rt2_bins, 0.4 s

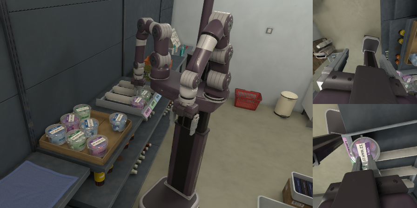R 1 -407 145, 0 0 -100, 36 -93 0, 22. L 398 197 342, 0 0 -100, 0 -100 0, 94. Base. Camera 1147 575 905, -72 -50 -49, -61 79 9

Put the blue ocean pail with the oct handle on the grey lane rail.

0 186 121 149 129 128 134 1 128 128 128 128 128 128 0 128 128 128
